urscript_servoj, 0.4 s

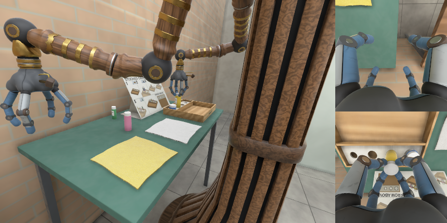R joints 96 57 -119 114 48 -82 -15, 446 -430 142, 0 0 -100, 71 71 0, 36, tips 0 -29 178, 29 0 179, 0 27 178, -26 0 179. L joints -30 19 61 99 -18 -107 -81, 580 419 161, 0 0 -100, -70 71 0, 130, tips 0 75 179, 74 0 179, 0 -75 179, -74 0 179. Torso joints 596. Base. Camera -61 654 378, 46 -83 -31, -87 -49 4
servoj([1.6723, 0.9939, -2.0735, 1.9971, 0.8332, -1.4300, -0.2546]) # right
rq_move(208) # right
set_thumb([0.000, -0.029, 0.178]) # right
set_index([0.029, 0.000, 0.179]) # right
set_middle([0.000, 0.027, 0.178]) # right
set_ring([-0.026, 0.000, 0.179]) # right
servoj([-0.5165, 0.3319, 1.0733, 1.7286, -0.3066, -1.8743, -1.4175]) # left
rq_move(85) # left
set_thumb([0.000, 0.075, 0.179]) # left
set_index([0.074, 0.000, 0.179]) # left
set_middle([0.000, -0.075, 0.179]) # left
set_ring([-0.074, 0.000, 0.179]) # left
set_torso([0.596])
set_base([0.000, 0.000, 0.0000])

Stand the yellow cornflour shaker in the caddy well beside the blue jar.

servoj([1.6707, 0.9766, -2.0956, 1.9583, 0.8107, -1.3986, -0.2647]) # right
rq_move(227) # right
set_thumb([0.000, -0.015, 0.172]) # right
set_index([0.008, 0.000, 0.168]) # right
set_middle([0.000, 0.007, 0.168]) # right
set_ring([-0.004, 0.000, 0.168]) # right
set_middle([0.000, -0.074, 0.179]) # left
